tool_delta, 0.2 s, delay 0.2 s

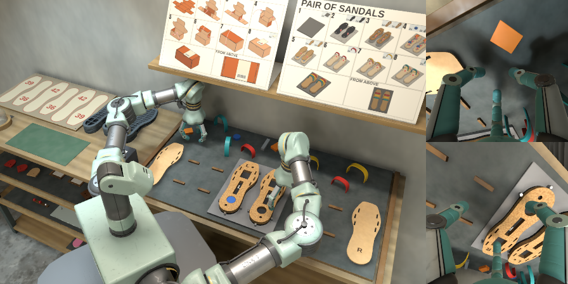R 223 992 860, 0 100 2, -92 -1 38, 110, tips 0 -63 147, 55 31 147, -55 32 146. L -96 1034 1242, 0 100 0, 30 0 95, 49, tips 0 32 146, 28 -16 147, -28 -16 147. Base. Camera 1076, -1 65 76, 100 2 0

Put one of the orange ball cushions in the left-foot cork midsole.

R500500500500500500501t500499500i500500500m501500500 L543535493499500499501t500500500i500499500m500500500 B500500500
